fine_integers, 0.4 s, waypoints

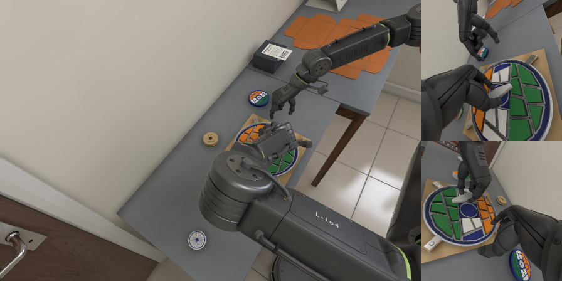R 463 -198 86, -9 10 -99, 67 74 1, 37, tips 13 6 104, 13 73 106, 5 37 62, -8 34 55, -18 33 50. L 435 -80 67, -1 2 -100, -60 80 3, 10, tips 13 -23 104, 13 -53 106, 5 -37 60, -8 -34 53, -18 -33 48. Base. Camera 301 350 757, 39 -40 -83, -81 -58 -9
46286,-19808,8647,-10825,-28175,-842,3695,1264,557,10438,1302,7323,10569,546,3701,6194,-812,3433,5514,-1799,3284,4984,43545,-7976,6730,9924,-29800,-414,965,1305,-2265,10400,1330,-5305,10566,539,-3674,5984,-840,-3375,5293,-1831,-3314,4833,0,0,0

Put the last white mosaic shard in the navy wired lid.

46300,-30016,10819,-14878,-27417,-233,3686,1268,546,10437,1305,7342,10569,547,3702,6204,-813,3433,5520,-1781,3286,4992,46317,-17323,4739,3661,-31221,-61,578,1304,-2499,10360,1354,-5067,10508,534,-3662,5999,-842,-3379,5262,-1813,-3314,4830,-9,-3,0
